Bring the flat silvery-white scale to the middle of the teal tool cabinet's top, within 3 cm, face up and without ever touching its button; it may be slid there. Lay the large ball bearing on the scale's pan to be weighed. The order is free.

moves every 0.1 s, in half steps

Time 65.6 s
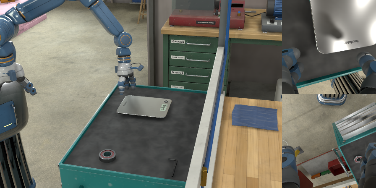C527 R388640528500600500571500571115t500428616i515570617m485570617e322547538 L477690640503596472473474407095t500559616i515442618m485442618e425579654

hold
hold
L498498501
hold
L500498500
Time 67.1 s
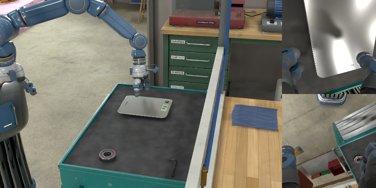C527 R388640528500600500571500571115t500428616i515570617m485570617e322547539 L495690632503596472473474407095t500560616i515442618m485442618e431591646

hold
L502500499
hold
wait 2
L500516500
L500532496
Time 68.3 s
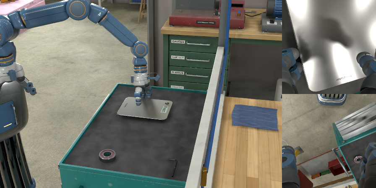C527 R388640528500600500571500571115t500428616i515570617m485570617e322547539 L496695621503596473473475407097t500560616i515440617m485440617e432596640

L498500435
L496500431
L496500431i500503501m500503501
L496500431
L497500433m501504501
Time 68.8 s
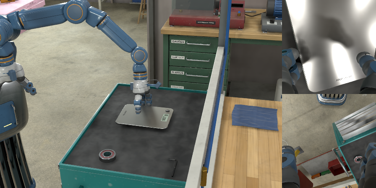C527 R388640528500600500571500571115t500428616i515570617m485570617e322547539 L495695603503596473473475407097t500560616i515440617m484440617e432597630

L497500442
L496498456i501504501m501504501
L499492482i501504500m501504500
L502488503m501504500
L503490510
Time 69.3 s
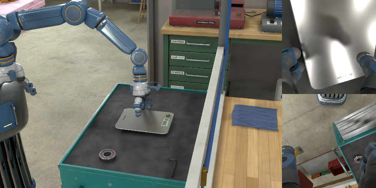C527 R388640528500600500571500571115t500428616i515570617m485570617e322547539 L496694597503596473473475407094t500560616i515443617m485443617e432597626

Li500499500m500499500
hold
Li500498500
L499496503
L500478504499502498500
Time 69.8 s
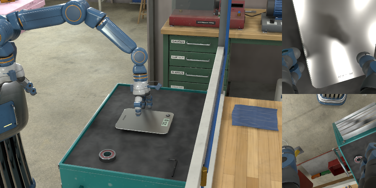C527 R388640528500600500571500571115t500428616i515570617m485570617e322547538 L496693598503596472472474407095t500560616i516442618m485442617e432597626

L498460501499504494500
L488450479499510487500e482442505
L476448454500516479500
L465468430501518477500
L456494413501518477500
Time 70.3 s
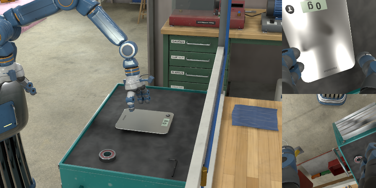C527 R388640528500600500571500571115t500428616i515570617m485570617e322547539 L490682586516594471457480412095t500560616i516442617m485442617e427582625

L455506408498518476500
L455506408498520476500
L454506409500520475500
L454506409500518475500
L454506409498518476500
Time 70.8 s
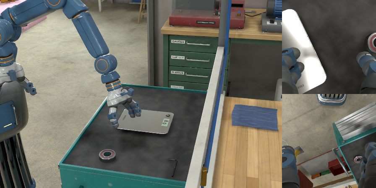C527 R388640528500600500571500571115t500428616i515570617m485570617e322547539 L478684560532589466438492422095t500560616i516442617m485442617e421577610

L455506408498518476500
L456508410500518475500
L455506408498518476500
L457504414499518478500
L462504425500516479500
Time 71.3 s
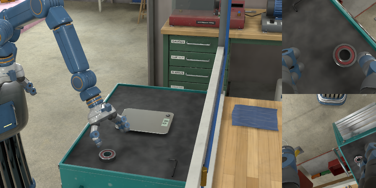C527 R388640528500600500571500571115t500428616i515570617m485570617e322547539 L466686535544580459425507434095t500560616i516442617m485442617e412579591

L471504445498512485500
L480502465500508491500
L491500484
L497498495499500498500
hold
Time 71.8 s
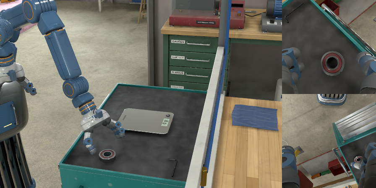C527 R388640528500600500571500571115t500428616i515570617m485570617e322547539 L463687528547577457423512437095t500560616i516442617m485442617e407581583

hold
L500518500t500498500i500503500m499503500
L500536500t500492500i500508500m499508500
L500546500t500489500i500512500m500512500
L499544498t500489500i500512500m500512500
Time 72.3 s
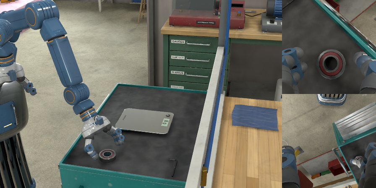C527 R388640528500600500571500571115t500428616i515570617m485570617e322547539 L463695527547577457423512437080t500552616i516450617m485450617e408587582

L498536501t500489500i500512500m500512500
L498524501t500489500i500512500m500512500
L500510500t500494500i500504500m500504500
Lt500493499i500505499m500505499e494502494
Lt500485496i500512497m500512497
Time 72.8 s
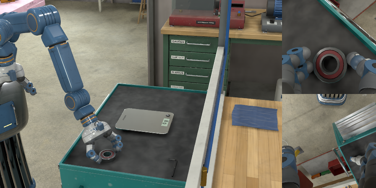C527 R388640528500600500571500571115t500428616i515570617m485570617e322547539 L463699527547577456423512437057t500541616i516461617m485461617e409592581

L498500501t500477492i500519495m500519495
Lt500478492i500518495m500520494
Lt500481493m501522494
Lt500487496i500504499m502520495
L500502500t500493499i500497502m503517497
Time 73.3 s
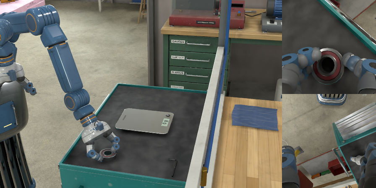C527 R388640528500600500571500571115t500428616i515570617m485570617e322547539 L463699527548577457423512437042t500534614i515479613m483459617e409592580

Lt500497500i500493503m503514498
L500498500t500499500i500492503m502512498
L500486500t500499500i500492503m501510499
L500468500t500499500i500494502m501509499
L504452507t500499500i500495501m502507499
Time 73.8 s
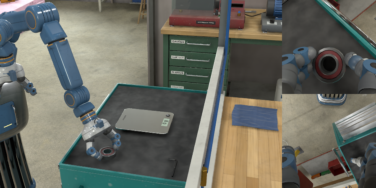C527 R388640528500600500571500571115t500428616i515570617m485570617e322547539 L463695527547577457423512437051t500538616i516469617m484461618e408589581

L506446515
L506456515
L504472511t500496499i499500500m502508499
L503486505t500494498i500502499m501510498
L501494502t500493498i500503499
